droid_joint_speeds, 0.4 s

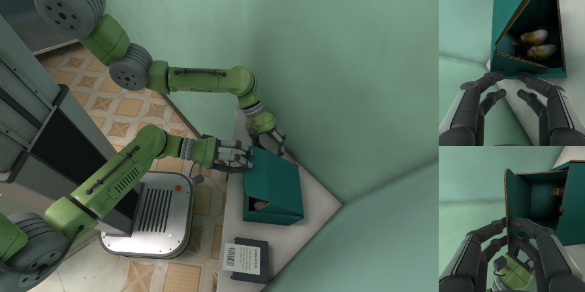R joints -61 -25 13 97 75 77 70, 437 -13 209, 99 -7 -14, -14 1 -99, 0, tips 19 -11 147, 18 4 145, -18 4 145, -18 -11 145. L joints 0 -18 31 78 56 -72 -2, 536 67 120, 51 -52 -69, -79 5 -62, 19, tips 18 17 146, 18 -18 147, -18 -18 147, -18 18 147. Torso joints 756. Base. Camera 352 -270 701, 1 52 -85, 100 5 4

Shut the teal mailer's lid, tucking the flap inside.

[0.03, -0.06, 0.04, 0.08, 0.08, -0.08, -0.06, 1.00, 0.000, 0.004, -0.003, 0.000, 0.000, 0.000, 0.000, 0.000, 0.000, 0.000, 0.005, -0.003, 0.00, 0.00, 0.00, 0.00, 0.00, 0.00, 0.00, 0.72, 0.002, -0.003, 0.000, 0.000, 0.000, 0.000, 0.000, 0.000, 0.000, 0.000, 0.000, 0.000, 0.000, 0.000, 0.000, 0.000]
